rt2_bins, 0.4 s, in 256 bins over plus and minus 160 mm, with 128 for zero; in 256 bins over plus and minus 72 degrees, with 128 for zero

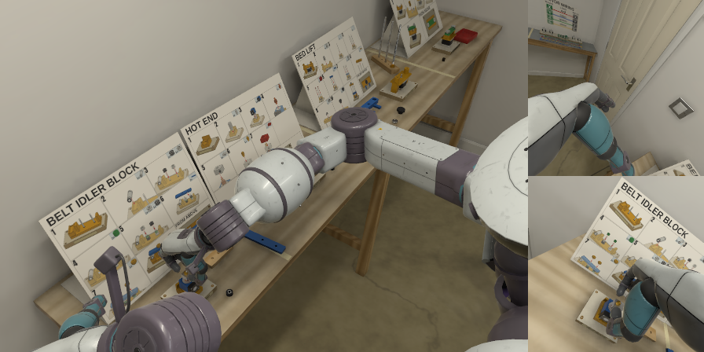R 757 -33 85, -1 0 -100, 98 -19 -1, 14, tips 24 34 133, 26 82 136, 9 54 93. L 698 344 424, 66 -44 -61, -42 -89 19, 119, tips 21 14 152, 30 -130 154, 6 -130 154. Base. Camera 294 543 1017, 31 -69 -65, -91 -41 0

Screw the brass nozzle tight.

0 129 129 128 128 127 195 242 128 132 128 129 124 128 128 128 128 128 128 128 128 128 128 0 128 128 128 128 128 128 128 128 128 128 128 128
